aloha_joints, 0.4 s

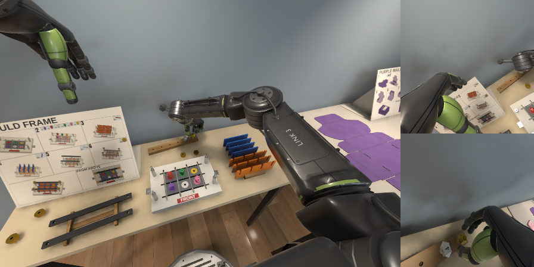R joints 95 13 -116 66 69 -79 108, 628 -143 54, -2 0 -100, 66 -75 -1, 31, tips 15 24 125, 24 69 126, 6 70 125, -10 40 66, -21 39 59. L joints 125 36 -77 100 90 -102 64, 443 128 424, 0 0 -100, -100 0 0, 96, tips 15 12 123, 21 -106 124, 4 -106 125, -13 -107 122, -28 -104 102. Torso joints 350. Base. Camera 103 -24 545, 70 -22 -68, -29 -96 0
[2.175, 0.629, -1.335, 1.745, 1.573, -1.785, 1.113, 1.00, 0.015, 0.012, 0.123, 0.021, -0.106, 0.124, 0.004, -0.106, 0.125, -0.013, -0.107, 0.122, -0.028, -0.104, 0.102, 1.658, 0.224, -2.016, 1.147, 1.196, -1.377, 1.884, 0.32, 0.015, 0.024, 0.125, 0.024, 0.069, 0.126, 0.006, 0.070, 0.125, -0.010, 0.040, 0.066, -0.021, 0.039, 0.059, 0.350, 0.000, 0.000, 0.000]

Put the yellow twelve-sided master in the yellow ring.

[2.175, 0.629, -1.335, 1.746, 1.574, -1.785, 1.113, 1.00, 0.015, 0.012, 0.123, 0.021, -0.106, 0.124, 0.004, -0.106, 0.125, -0.013, -0.107, 0.122, -0.028, -0.104, 0.102, 1.641, 0.219, -2.019, 1.139, 1.185, -1.368, 1.892, 0.32, 0.015, 0.024, 0.125, 0.024, 0.070, 0.126, 0.006, 0.071, 0.126, -0.010, 0.040, 0.066, -0.021, 0.039, 0.059, 0.350, 0.000, 0.000, 0.000]
